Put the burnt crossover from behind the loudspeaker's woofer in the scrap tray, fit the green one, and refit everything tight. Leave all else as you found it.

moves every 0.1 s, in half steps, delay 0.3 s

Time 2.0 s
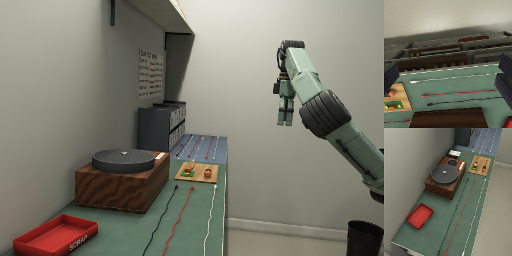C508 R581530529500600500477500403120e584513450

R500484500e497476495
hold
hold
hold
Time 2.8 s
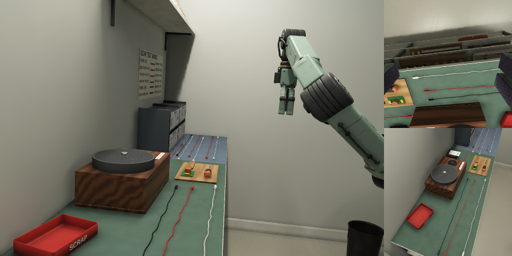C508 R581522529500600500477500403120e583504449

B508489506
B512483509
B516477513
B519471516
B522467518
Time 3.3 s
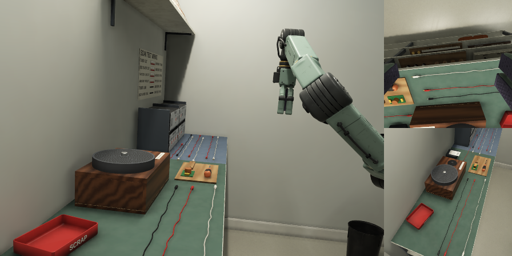C508 R579522531500600500478500402120e582504452

B525464519
B528461521
B529458523
B529457524
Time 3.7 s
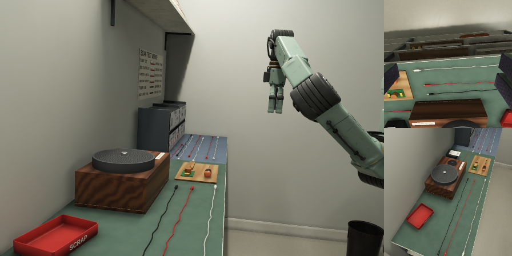C508 R571522538500600500483500402120e576504460

B530456524
B530457524
B530458523
B529459523
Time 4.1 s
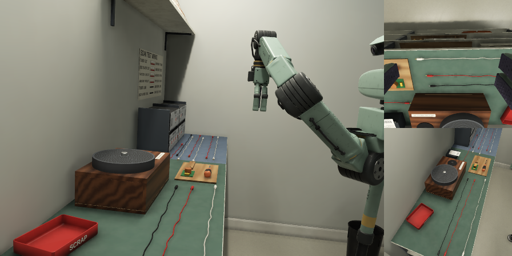C508 R558522548500600500489500401120e569504471

B526462521
B523465519
B521469517
B518474514
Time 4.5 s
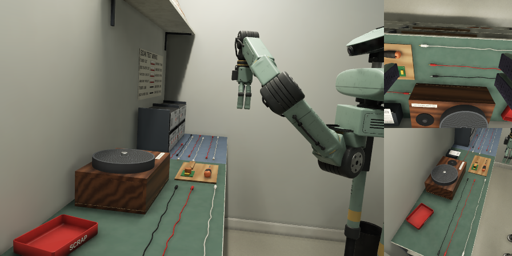C508 R544522558500600500496500400120e561504481

B515479512
B510485508
B506491505
B503495502
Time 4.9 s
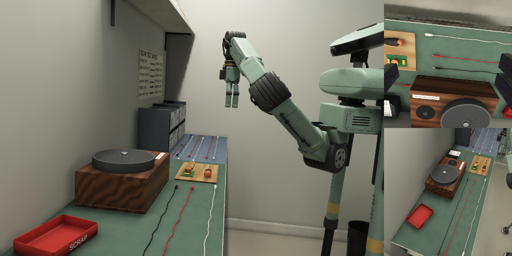C508 R535522564500600500500500400120e555504488

B502496502
B502493503
B505487506
B507481509
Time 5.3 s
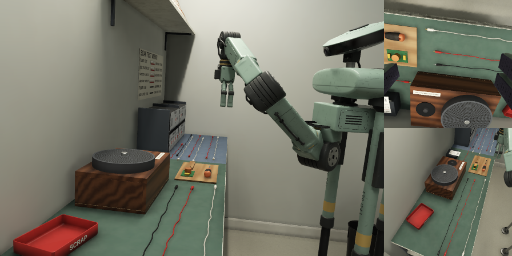C508 R532522566500600500502500400120e554504489

B509475511
B511471513
B513467515
B514464517
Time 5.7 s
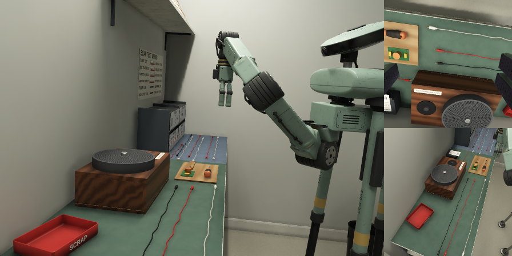C508 R529522568500600500504500400120e552504494

B515461518
B516458519
B516456520
B517455521
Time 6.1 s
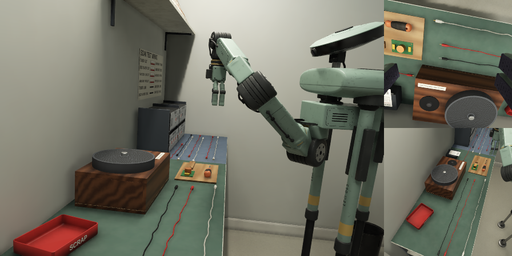C508 R522522576500600500508500400120e548504502

B517454521
B517455521
B516457520
B516459519
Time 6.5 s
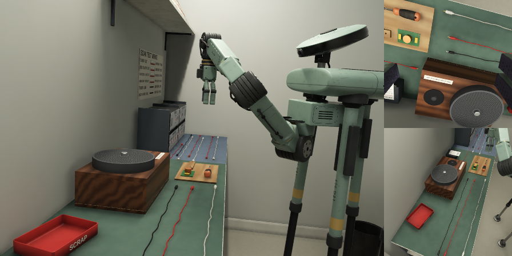C508 R514522584500600500513500401120e544504511

B515461518
B514464517
B513466516
B511470514
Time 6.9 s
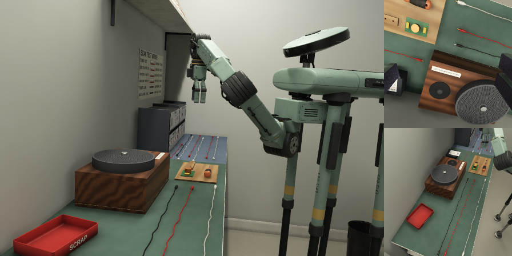C508 R502522594500600500519500402120e537504523

B509475511
B507480509
B506486507
B504491504
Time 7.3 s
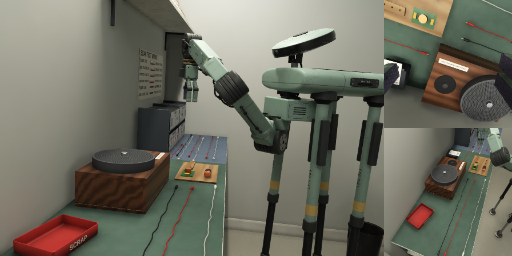C508 R494522600500600500524500403120e532504530

hold
hold
hold
R500500500
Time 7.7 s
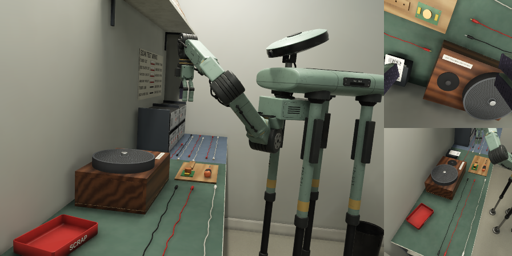C508 R491522602500600500525500403120e530504533

hold
hold
hold
R480514476500490500460
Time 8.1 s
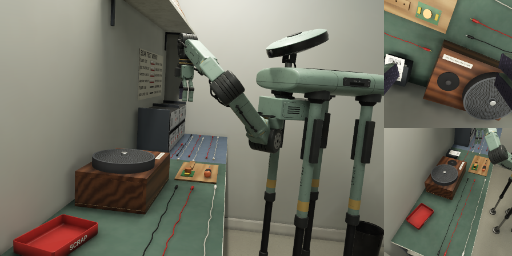C508 R491522602500600500525500403120e530504533

R456530449500480500460
R434544424500470500460
R422550413500464500460
R418554405500462500460
R420554406500462500460e509526473
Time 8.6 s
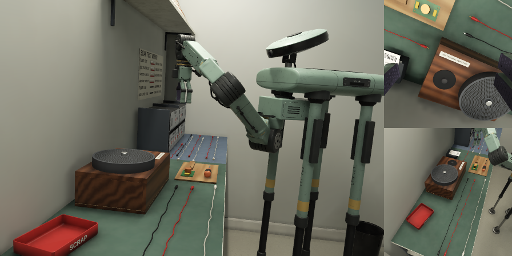C508 R486526595500600500534500406113e531508529

R418554405499462502460
R418552405499462502461
R416554405499460502500
R416554405498460501500
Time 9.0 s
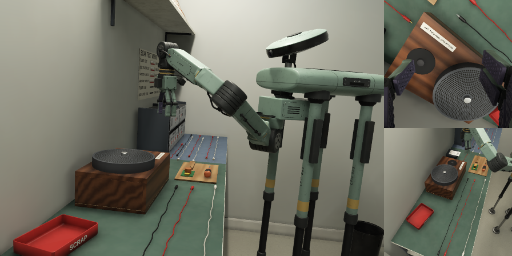C508 R469537576501600501557500418078e532514523

R419552410498462501500
R422550413499464502500
R437542427499472502500
R454530448499480502500
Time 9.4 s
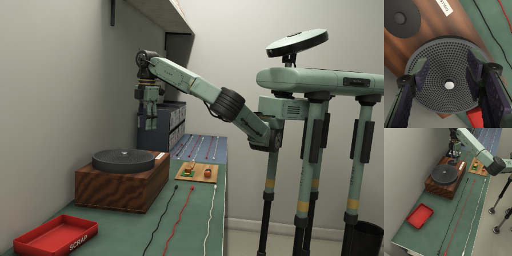C508 R453548557501600501577500437043e528520523

R476514475497488503500
hold
hold
hold
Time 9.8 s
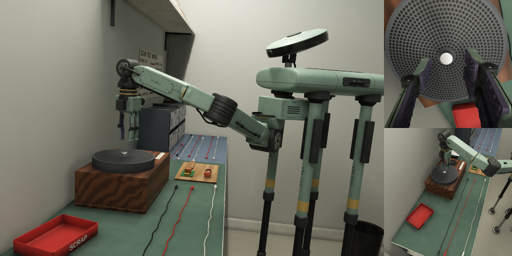C508 R442555544501600501587500451043e525523524

hold
R500520500
R500540500
R500552500
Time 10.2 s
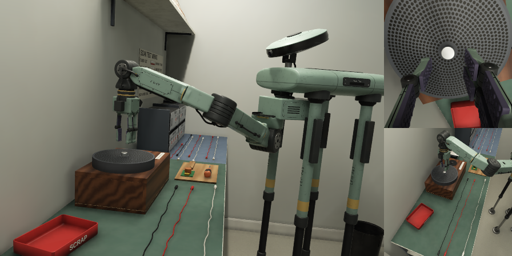C508 R441556543500600500588500453043e525523524

R500548500
R500540500
R500530500
R500516500
